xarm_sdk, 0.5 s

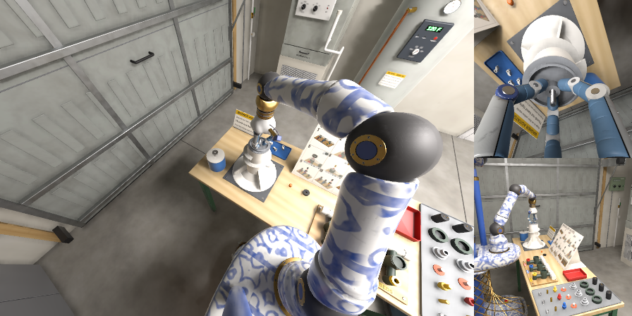R 414 344 975, 0 0 -100, -48 88 0, 17, tips 0 -17 146, 15 8 146, -14 8 147. Base. Camera 0 190 1484, 48 31 -82, 54 -84 0
arm.set_servo_cartesian([414.4, 344.2, 974.9, 179.9, 0.2, -151.4])
arm.set_gripper_position(104)
arm.move_thumb(0.0, -16.9, 146.2)
arm.move_index(14.6, 8.2, 146.2)
arm.move_middle(-14.2, 8.2, 146.6)
base.move(0.0, 0.0, 0.0)

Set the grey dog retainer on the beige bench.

arm.set_servo_cartesian([414.4, 344.4, 992.1, 179.9, 0.2, -151.4])
arm.set_gripper_position(14)
arm.move_thumb(0.0, -13.7, 144.6)
arm.move_index(10.1, 6.1, 143.8)
arm.move_middle(-9.3, 5.1, 144.0)
